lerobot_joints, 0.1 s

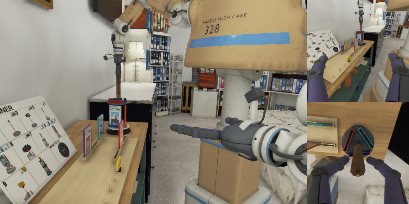R joints 2 122 -68 95 -23 28 -140, 109 -684 1118, 0 0 -100, -63 -78 0, 36, tips 0 -26 146, 0 26 147. L joints 61 25 -102 37 -40 88 106, 381 135 1091, -26 -96 -7, -97 26 1, 126, tips 0 75 146, 0 -74 147. Torso joints 717. Base. Camera 769 410 1223, -64 -75 -18, -76 64 3
{"right_j1.pos": 2.3, "right_j2.pos": 122.3, "right_j3.pos": -68.2, "right_j4.pos": 94.5, "right_j5.pos": -23.3, "right_j6.pos": 28.3, "right_j7.pos": -140.4, "right_grip.pos": 28, "right_thumb_x.pos": 0.0, "right_thumb_y.pos": -26.5, "right_thumb_z.pos": 145.8, "right_index_x.pos": 0.0, "right_index_y.pos": 26.0, "right_index_z.pos": 146.9, "left_j1.pos": 60.9, "left_j2.pos": 25.1, "left_j3.pos": -101.8, "left_j4.pos": 37.4, "left_j5.pos": -39.5, "left_j6.pos": 87.9, "left_j7.pos": 105.7, "left_grip.pos": 100, "left_thumb_x.pos": 0.0, "left_thumb_y.pos": 74.6, "left_thumb_z.pos": 146.0, "left_index_x.pos": 0.0, "left_index_y.pos": -74.1, "left_index_z.pos": 146.5, "t1.pos": 716.7, "forward.pos": 0.0, "left.pos": 0.0, "turn_left.pos": 0.0}

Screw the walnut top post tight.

{"right_j1.pos": -4.1, "right_j2.pos": 123.8, "right_j3.pos": -68.2, "right_j4.pos": 94.8, "right_j5.pos": -16.1, "right_j6.pos": 29.3, "right_j7.pos": -165.3, "right_grip.pos": 28, "right_thumb_x.pos": 0.0, "right_thumb_y.pos": -26.5, "right_thumb_z.pos": 145.8, "right_index_x.pos": 0.0, "right_index_y.pos": 25.8, "right_index_z.pos": 147.0, "left_j1.pos": 60.9, "left_j2.pos": 25.0, "left_j3.pos": -101.8, "left_j4.pos": 37.3, "left_j5.pos": -39.5, "left_j6.pos": 87.9, "left_j7.pos": 105.7, "left_grip.pos": 100, "left_thumb_x.pos": 0.0, "left_thumb_y.pos": 74.6, "left_thumb_z.pos": 146.0, "left_index_x.pos": 0.0, "left_index_y.pos": -74.1, "left_index_z.pos": 146.5, "t1.pos": 716.7, "forward.pos": -0.1, "left.pos": 0.0, "turn_left.pos": 0.0}
